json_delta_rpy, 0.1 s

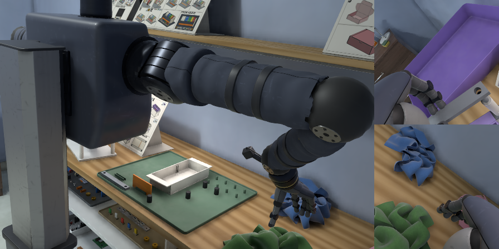R 359 -403 152, 0 0 -100, 98 -19 0, 96, tips 15 -12 123, 21 106 124, 4 106 125, -13 107 122, -28 104 102. L 482 727 250, -2 0 -100, -32 -95 1, 15, tips 15 -31 124, 24 -61 125, 6 -61 125, -10 -43 56, -22 -42 51. Base. Camera -450 -694 653, 74 60 -31, 65 -76 8

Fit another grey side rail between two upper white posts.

{"left": {"position": {"x": -0.1, "y": -0.2, "z": -0.3}, "rotation": {"roll": 0.3, "pitch": 0.0, "yaw": 0.0}, "grip": 0.00}}
